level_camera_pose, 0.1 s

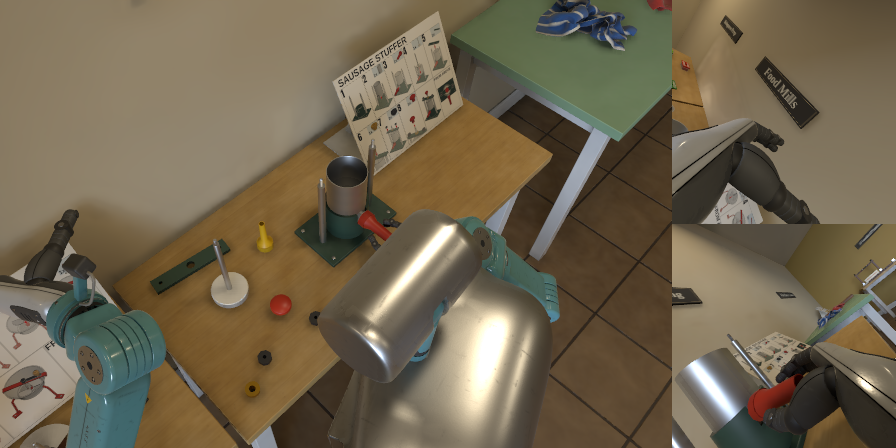R 111 1193 802, -70 0 71, 70 -17 69, 38, tips 14 21 124, 24 73 125, 6 73 126. L -374 580 386, -28 11 95, 94 -14 30, 96, tips 15 12 123, 21 -106 124, 4 -106 125. Base. Camera 2048, 0 82 57, 100 0 0
R528798450430500571570483569038t500500500i500500500m500500500 L407645347472511595594486530096t500500500i500500500m500500500 B500500500

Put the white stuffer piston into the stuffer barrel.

R533799445430500571570483569062t501486500i500514500m500514500 L407645346
